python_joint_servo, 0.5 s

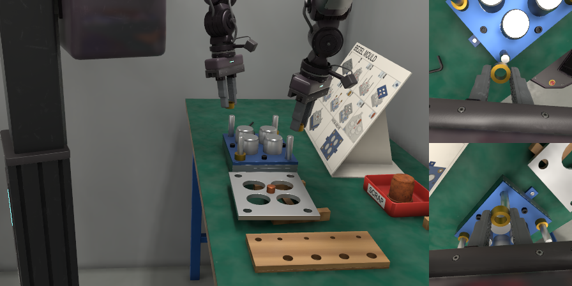R joints 93 28 -110 92 -64 11 39, 476 -73 130, -9 18 -98, -90 -43 0, 26. L joints 84 53 -101 120 -66 -11 88, 402 148 130, 8 -18 -98, -91 -42 0, 26. Torso joints 773. Base. Camera -188 -948 488, 42 83 -36, 90 -44 4
right.servo_j([1.623, 0.489, -1.919, 1.607, -1.122, 0.187, 0.685])
right.gripper.move(0.026)
left.servo_j([1.464, 0.933, -1.756, 2.087, -1.160, -0.188, 1.541])
left.gripper.move(0.026)
torso.move(0.773)
base.move(0.000, 0.000, 0.000)

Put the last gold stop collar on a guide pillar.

right.servo_j([1.617, 0.487, -1.909, 1.651, -1.123, 0.165, 0.729])
right.gripper.move(0.023)
left.servo_j([1.480, 0.876, -1.772, 2.077, -1.157, -0.190, 1.589])
left.gripper.move(0.023)
torso.move(0.772)
